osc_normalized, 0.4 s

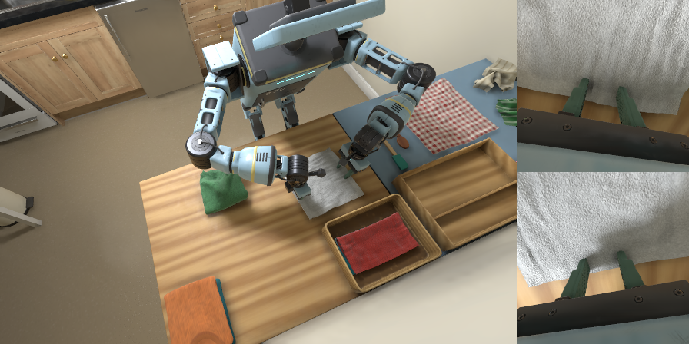R 532 -137 816, -1 10 -99, 100 5 0, 42. L 520 74 817, 0 -17 -99, -100 -7 1, 43. Base. Camera 847 -376 1704, -45 13 -88, 36 93 -5

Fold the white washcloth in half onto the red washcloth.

[0.004, -0.001, 0.002, -0.001, -0.006, 0.014, 0.37, -0.005, 0.000, -0.003, -0.001, 0.006, 0.002, 0.39, 0.000, 0.000, 0.000]
